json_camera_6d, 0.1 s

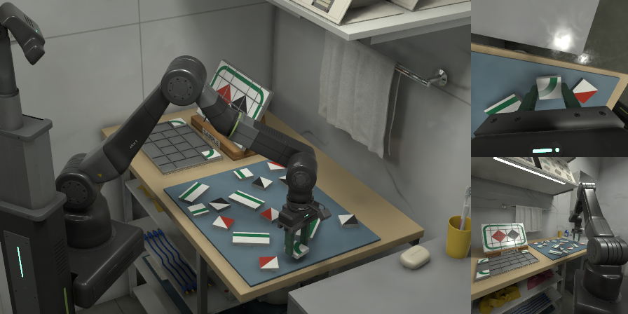R 161 233 1945, -2 87 49, -71 34 -62, 47. Base. Camera 1215, 2 -87 -50
{"arm": {"position": [0.161, 0.233, 1.945], "rotation": [0.708, 0.359, -0.608, -0.706, 0.340, -0.621], "gripper": 0.047}, "base": [0.000, 0.000, 0.000]}

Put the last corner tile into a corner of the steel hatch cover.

{"arm": {"position": [0.135, 0.205, 1.964], "rotation": [0.765, 0.330, -0.554, -0.644, 0.368, -0.670], "gripper": 0.037}, "base": [0.000, 0.000, 0.000]}
